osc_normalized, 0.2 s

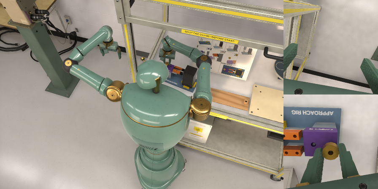R 493 43 143, 0 0 -100, -4 100 0, 26. L 351 397 289, 0 0 -100, 0 100 0, 110. Base. Camera -640 -198 1539, 50 21 -84, 28 -96 -7

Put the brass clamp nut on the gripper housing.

[0.004, 0.003, -0.004, 0.000, 0.000, 0.000, 0.71, 0.000, 0.000, 0.000, 0.000, 0.000, 0.000, -1.00, 0.000, 0.000, 0.000]
